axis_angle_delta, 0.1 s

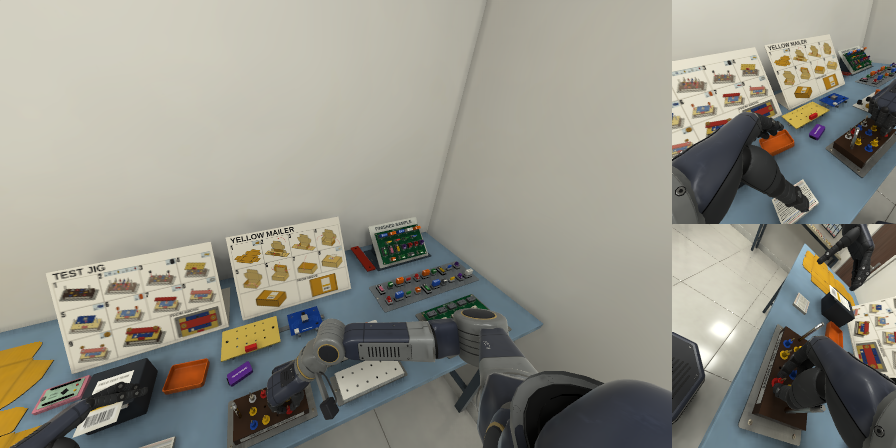R 373 -1 47, 0 0 -100, 10 100 0, 0, tips 15 36 124, 16 57 126, 7 44 65, -10 42 57, -22 42 52. L 412 303 147, 0 -56 -83, -94 29 -19, 96, tips 15 12 123, 21 -106 124, 4 -106 125, -13 -107 122, -28 -104 102. Base. Camera 117 -30 715, 80 -30 -53, -35 -94 0

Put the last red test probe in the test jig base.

right position: 0.1 0.0 0.0; rotation: 0.54 -0.48 -0.69 0.2; gripper: 0.2; thumb: 0.0 -0.3 0.0; index: 0.0 0.3 0.0; middle: 0.0 0.0 0.1; ring: 0.0 -0.1 0.0; little: 0.1 0.0 0.0
left position: 0.0 0.0 0.0
